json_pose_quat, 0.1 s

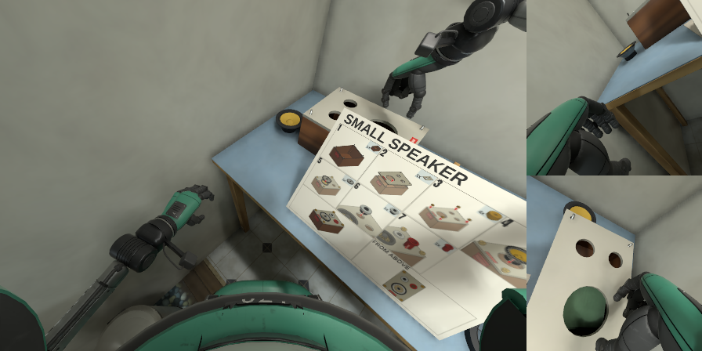R 549 -358 205, -21 -19 -96, 90 35 -27, 38, tips 15 12 125, 15 86 126, 6 44 75, -10 41 66, -21 39 60. L 369 166 -6, 39 -15 -91, -84 35 -41, 46, tips 15 -17 124, 21 -77 125, 4 -77 125, -13 -77 121, -27 -79 109. Base. Head 0 50. Camera 121 -11 529, 56 1 -83, 0 -100 -1
{"right": {"position": [0.549, -0.358, 0.205], "rotation": [0.035, -0.554, -0.820, 0.140], "gripper": 0.038, "thumb": [0.015, 0.012, 0.125], "index": [0.015, 0.086, 0.126], "middle": [0.006, 0.044, 0.075], "ring": [-0.010, 0.041, 0.066], "little": [-0.021, 0.039, 0.060]}, "left": {"position": [0.369, 0.166, -0.006], "rotation": [0.122, -0.545, 0.812, -0.173], "gripper": 0.046, "thumb": [0.015, -0.017, 0.124], "index": [0.021, -0.077, 0.125], "middle": [0.004, -0.077, 0.125], "ring": [-0.013, -0.077, 0.121], "little": [-0.027, -0.079, 0.109]}, "base": [0.000, 0.000, 0.000], "head": [-0.001, 0.872]}

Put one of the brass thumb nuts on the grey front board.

{"right": {"position": [0.513, -0.386, 0.208], "rotation": [0.024, -0.556, -0.826, 0.091], "gripper": 0.032, "thumb": [0.015, 0.015, 0.124], "index": [0.015, 0.079, 0.126]}, "left": {"index": [0.021, -0.078, 0.126], "middle": [0.004, -0.078, 0.125], "little": [-0.028, -0.079, 0.109]}}
